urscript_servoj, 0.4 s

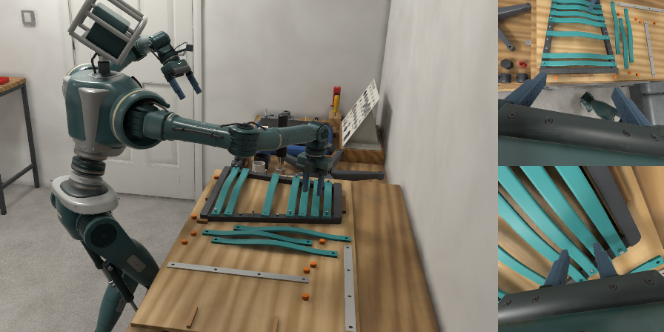R joints 82 55 -87 60 -92 85 -15, 541 -466 893, 0 0 -100, 35 -94 0, 40. L joints 109 30 -71 125 -82 72 -136, 323 -37 1160, 26 -54 -80, -86 -51 7, 110. Torso joints 379. Base. Camera -603 -1615 1641, 56 74 -38, 80 -60 3
servoj([1.4331, 0.9627, -1.5168, 1.0534, -1.6132, 1.4810, -0.2669]) # right
rq_move(161) # right
servoj([1.9101, 0.5155, -1.2436, 2.1803, -1.4232, 1.2634, -2.3661]) # left
rq_move(0) # left
set_torso([0.379])
set_base([0.000, 0.000, 0.0000])

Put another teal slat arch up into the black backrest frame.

servoj([1.4486, 1.0376, -1.5522, 1.0300, -1.5820, 1.4649, -0.0690]) # right
set_base([0.000, 0.000, 0.0001])
